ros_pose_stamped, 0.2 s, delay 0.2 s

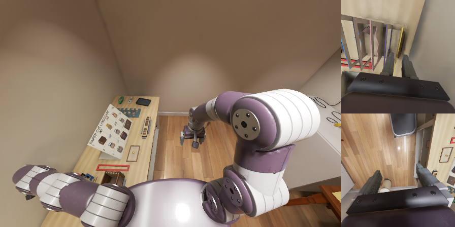R 322 -134 427, 0 0 -100, 0 100 0, 94. L 234 716 138, -1 0 -100, 11 99 -1, 24. Base. Camera 21 -1 989, 68 -4 -73, -6 -100 0
right_pose: {position: {x: 0.3223, y: -0.1340, z: 0.4266}, orientation: {x: 0.000, y: -1.000, z: 0.000, w: 0.001}}
right_gripper: {position: 0.0940}
left_pose: {position: {x: 0.2341, y: 0.7158, z: 0.1376}, orientation: {x: -0.057, y: -0.998, z: 0.003, w: 0.005}}
left_gripper: {position: 0.0240}
base: {forward: 0.0000, left: 0.0000, turn_left: 0.000}

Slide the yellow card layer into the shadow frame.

right_pose: {position: {x: 0.3223, y: -0.1341, z: 0.4265}, orientation: {x: 0.000, y: -1.000, z: 0.000, w: 0.000}}
left_pose: {position: {x: 0.2340, y: 0.7163, z: 0.1262}, orientation: {x: -0.057, y: -0.998, z: 0.000, w: 0.004}}
base: {forward: 0.0000, left: 0.0001, turn_left: 0.000}
